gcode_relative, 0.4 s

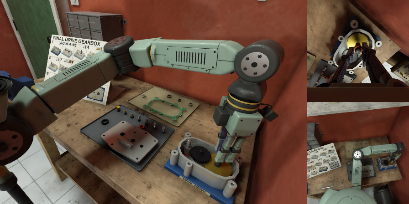R 712 -215 104, -1 -1 -100, -44 -90 1, 22. Base. Camera 410 -372 432, 40 74 -54, 89 -46 4

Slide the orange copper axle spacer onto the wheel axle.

G91 G1 X0.0 Y0.0 Z-9.7 A0.0 B0.0 C0.0 S13.4
